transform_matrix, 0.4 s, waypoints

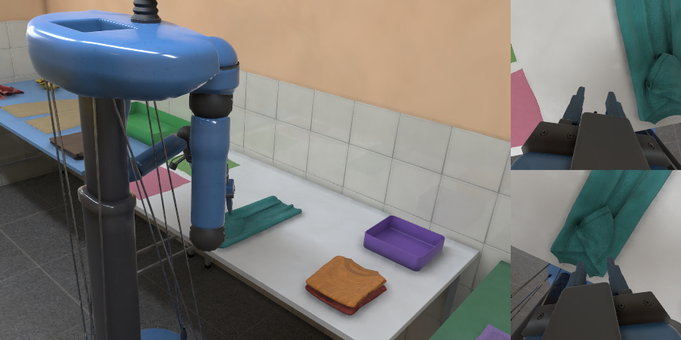R 297 -26 117, 24 9 -97, 65 -75 10, 40. L 373 182 121, 33 1 -94, -42 -89 -16, 41. Base. Camera -718 -1178 953, 65 64 -40, 72 -69 5
right matrix: 0.716 0.654 0.243 0.297 0.656 -0.750 0.088 -0.026 0.240 0.096 -0.966 0.117; gripper: 0.040
left matrix: 0.843 -0.423 0.333 0.373 -0.453 -0.891 0.015 0.182 0.290 -0.164 -0.943 0.121; gripper: 0.041
base: 0.000 0.000 0.000

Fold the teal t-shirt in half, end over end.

right matrix: 0.464 0.868 0.176 0.282 0.880 -0.475 0.026 -0.054 0.106 0.142 -0.984 0.103; gripper: 0.041
left matrix: 0.563 -0.795 0.224 0.316 -0.814 -0.581 -0.016 0.132 0.143 -0.173 -0.974 0.107
